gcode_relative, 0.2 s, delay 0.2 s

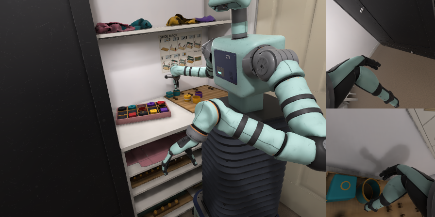R 107 -749 71, 0 0 -100, -39 -92 0, 72, tips 12 -3 104, 18 82 105, 3 81 105. L 417 309 163, 0 0 -100, -100 0 0, 81, tips 13 10 103, 18 -89 104, 3 -90 105. Base. Camera 554 799 590, -18 -90 -40, -97 24 -9

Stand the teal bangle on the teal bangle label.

T1 G91 G1 X0.5 Y-0.4 Z-11.8 A0.0 B0.0 C0.0 S72.0
